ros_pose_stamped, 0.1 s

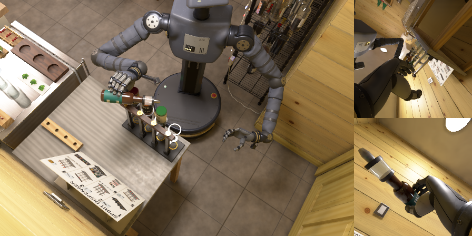R 567 -254 451, 97 -25 -6, 7 6 100, 41, tips 15 18 124, 21 74 125, 4 75 125, -12 73 122, -28 71 110. L 519 271 48, 79 -55 28, 56 82 3, 58, tips 15 -10 124, 21 -83 125, 4 -83 125, -12 -83 121, -27 -86 109. Base. Camera 1079 31 1463, -42 -4 -91, -19 98 4
right_pose: {position: {x: 0.5668, y: -0.2536, z: 0.4507}, orientation: {x: 0.557, y: 0.467, z: 0.401, w: 0.557}}
right_gripper: {position: 0.0413}
right_thumb: {thumb_x: 0.0154, thumb_y: 0.0182, thumb_z: 0.1244}
right_index: {index_x: 0.0211, index_y: 0.0741, index_z: 0.1251}
right_middle: {middle_x: 0.0041, middle_y: 0.0748, middle_z: 0.1254}
right_ring: {ring_x: -0.0122, ring_y: 0.0726, ring_z: 0.1216}
right_little: {little_x: -0.0278, little_y: 0.0712, little_z: 0.1095}
left_pose: {position: {x: 0.5186, y: 0.2710, z: 0.0481}, orientation: {x: 0.189, y: 0.568, z: -0.228, w: 0.768}}
left_gripper: {position: 0.0581}
left_thumb: {thumb_x: 0.0152, thumb_y: -0.0103, thumb_z: 0.1242}
left_index: {index_x: 0.0209, index_y: -0.0835, index_z: 0.1254}
left_middle: {middle_x: 0.0039, middle_y: -0.0833, middle_z: 0.1255}
left_ring: {ring_x: -0.0123, ring_y: -0.0834, ring_z: 0.1212}
left_little: {little_x: -0.0275, little_y: -0.0855, little_z: 0.1094}
base: {forward: 0.0000, left: 0.0000, turn_left: 0.000}

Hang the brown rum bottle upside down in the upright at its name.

right_pose: {position: {x: 0.5661, y: -0.2018, z: 0.4684}, orientation: {x: 0.508, y: 0.494, z: 0.338, w: 0.619}}
right_gripper: {position: 0.0267}
right_thumb: {thumb_x: 0.0187, thumb_y: 0.0554, thumb_z: 0.1122}
right_index: {index_x: 0.0200, index_y: 0.0549, index_z: 0.1202}
right_middle: {middle_x: 0.0039, middle_y: 0.0634, middle_z: 0.1221}
right_ring: {ring_x: -0.0124, ring_y: 0.0682, ring_z: 0.1209}
right_little: {little_x: -0.0277, little_y: 0.0711, little_z: 0.1095}
left_pose: {position: {x: 0.5183, y: 0.2713, z: 0.0483}, orientation: {x: 0.189, y: 0.568, z: -0.228, w: 0.768}}
left_gripper: {position: 0.0580}
left_thumb: {thumb_x: 0.0153, thumb_y: -0.0104, thumb_z: 0.1243}
left_middle: {middle_x: 0.0039, middle_y: -0.0841, middle_z: 0.1255}
left_ring: {ring_x: -0.0122, ring_y: -0.0836, ring_z: 0.1212}
left_little: {little_x: -0.0274, little_y: -0.0857, little_z: 0.1094}
